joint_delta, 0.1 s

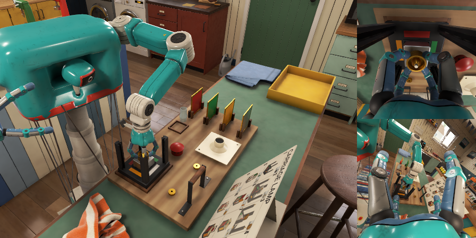R joints 35 44 5 103 128 -80 62, 416 -215 1273, -4 100 -7, 97 2 -26, 126, tips 0 -73 123, 72 0 123, 0 72 123, -72 0 123. L joints 89 30 -92 89 -86 70 -135, 445 60 966, -2 -1 -100, -86 50 1, 34, tips 0 25 123, 25 0 123, 0 -23 122, -23 0 122. Torso joints 533. Camera 1014 -299 1628, -59 54 -60, 67 74 2

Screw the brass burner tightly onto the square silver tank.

L500500500500500501495485t500491496i487500495m500510496r510500496
